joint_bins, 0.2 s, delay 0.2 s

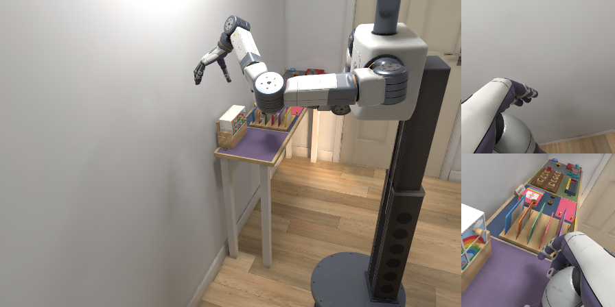R joints 4 22 0 97 -20 -93 111, 485 -466 156, 36 -11 -93, -27 -96 1, 49, tips 15 2 124, 15 90 126, 7 44 74, -10 40 66, -21 39 59. L joints 85 4 -62 76 43 -98 58, 642 -46 523, 0 0 -100, -100 0 0, 96, tips 15 12 123, 21 -106 124, 4 -106 125, -13 -107 122, -28 -104 102. Torso joints 922. Camera 353 1278 1020, 16 -84 -53, -99 -14 -7

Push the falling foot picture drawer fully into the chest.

done
